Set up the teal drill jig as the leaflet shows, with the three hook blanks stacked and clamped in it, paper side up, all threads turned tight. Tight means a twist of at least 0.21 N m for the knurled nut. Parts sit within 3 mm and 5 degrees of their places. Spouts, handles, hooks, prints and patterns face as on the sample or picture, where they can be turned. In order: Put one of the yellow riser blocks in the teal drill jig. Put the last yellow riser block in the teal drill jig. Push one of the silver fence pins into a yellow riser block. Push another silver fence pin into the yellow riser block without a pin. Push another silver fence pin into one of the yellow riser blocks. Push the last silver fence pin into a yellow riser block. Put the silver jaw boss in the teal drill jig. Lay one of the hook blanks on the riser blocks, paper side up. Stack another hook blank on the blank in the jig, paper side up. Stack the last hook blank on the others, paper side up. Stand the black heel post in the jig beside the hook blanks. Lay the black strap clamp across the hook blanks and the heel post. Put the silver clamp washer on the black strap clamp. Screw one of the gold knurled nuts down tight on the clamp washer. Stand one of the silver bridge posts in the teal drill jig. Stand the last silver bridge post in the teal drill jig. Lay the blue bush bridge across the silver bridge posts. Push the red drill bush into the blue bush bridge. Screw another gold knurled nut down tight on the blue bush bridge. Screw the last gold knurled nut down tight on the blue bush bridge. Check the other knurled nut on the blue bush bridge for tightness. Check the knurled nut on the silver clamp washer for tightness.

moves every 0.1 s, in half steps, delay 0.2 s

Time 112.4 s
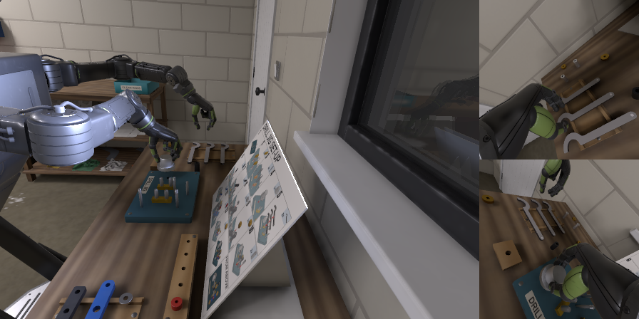C525 R440597453500600501584500555033t515523624i524569625m506571625r490542557l478541551e420546362 L464589517500600500400500495026t515474624i524433626m506432626r490460566l479461560e370540551

hold
hold
hold
hold
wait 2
R497498499501500497500
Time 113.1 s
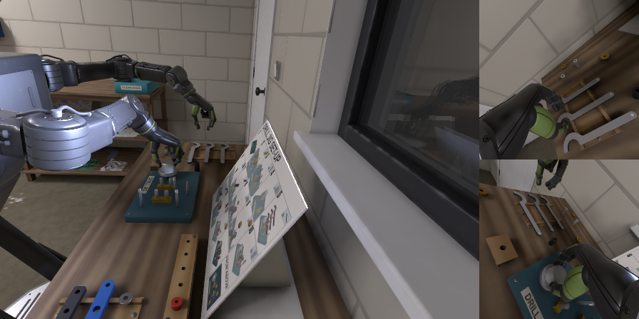C525 R442600451499600500584501554033t515523624i524569625m506571625r490542556l478542551e419547360 L464589517500600500400500495026t515474624i524433626m506432626r490460566l479461560e370540551

R498500501
R498502501499500498500
R497504499
R497504499499500498500
R497502499
R497502499t503525493r500501500
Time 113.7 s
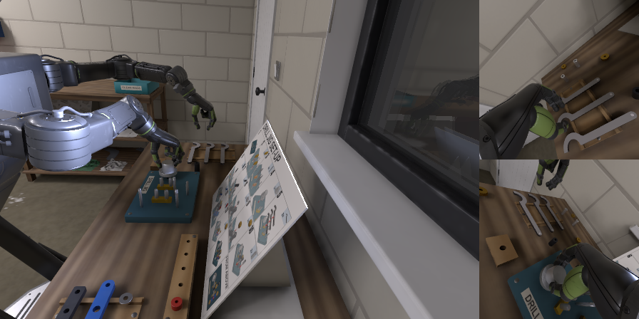C525 R442601452501600500584500554033t515523624i524569625m506571625r490542556l478542551e419547361 L464589517500600500400500495026t515474624i524433626m506432626r490460566l479461560e370540551

R499502496
R499502496
hold
R497500499
R497498499
